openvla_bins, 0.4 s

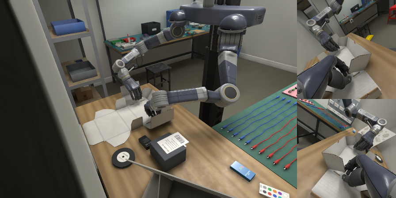R -65 -14 1141, 26 82 50, 56 30 -77, 4, tips 15 38 124, 22 58 126, 3 57 126, -12 51 121, -28 54 109. L 47 85 972, 15 73 67, 43 56 -71, 4, tips 16 -36 124, 22 -56 126, 4 -55 125, -12 -48 121, -27 -53 110. Base. Camera 637, -7 -84 -54

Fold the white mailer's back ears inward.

128 128 128 128 128 128 61 128 121 128 127 133 128 128 134 127 128 138 129 128 137 128 128 128 128 128 128 128 62 127 134 128 128 120 127 128 122 128 128 115 129 128 118 128 128 128 128
